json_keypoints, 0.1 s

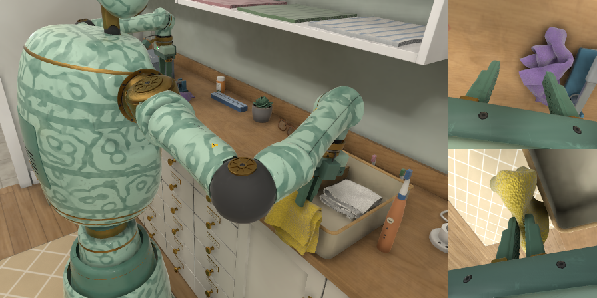R 298 -481 143, -20 4 -98, 95 -22 -20, 9. L 426 402 161, 0 -1 -100, 9 100 -1, 60. Base. Camera -200 -855 600, 52 70 -49, 81 -58 3
{"right": {"points": [322.1, -486.0, 260.7, 284.5, -477.6, 146.2, 312.4, -484.0, 140.3]}, "left": {"points": [426.1, 403.9, 280.6, 429.0, 442.1, 160.1, 422.2, 362.8, 161.1]}, "base": [0.0, 0.0, 0.000]}

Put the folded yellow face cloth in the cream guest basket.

{"right": {"points": [333.0, -472.7, 259.9, 296.2, -464.9, 145.2, 320.1, -470.0, 140.0]}, "left": {"points": [426.3, 404.2, 280.4, 429.2, 442.3, 159.9, 422.4, 363.0, 160.9]}}
